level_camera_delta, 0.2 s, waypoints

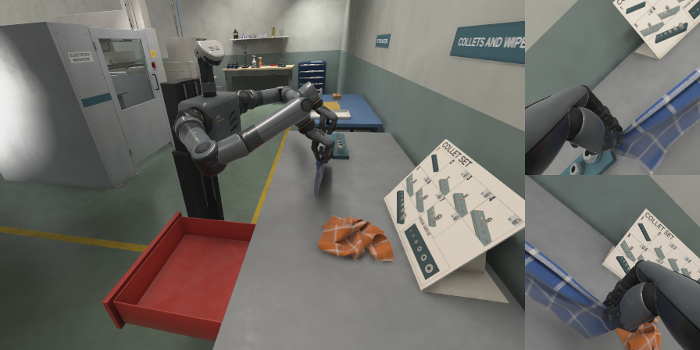R 210 404 841, 0 100 0, 97 0 -24, 0, tips 17 36 124, 24 49 125, 6 47 124, -14 43 56. L 298 401 1128, 0 100 0, -94 0 34, 0, tips 17 -36 124, 24 -49 125, 6 -46 123, -14 -43 56. Base. Camera 1430, -2 48 88, 100 5 0

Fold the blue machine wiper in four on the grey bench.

R501481499500500500500t506539479i498479489m500484489r500500500 L500480500500500500500t506458477i498522489m500515490r500500500 B500500500
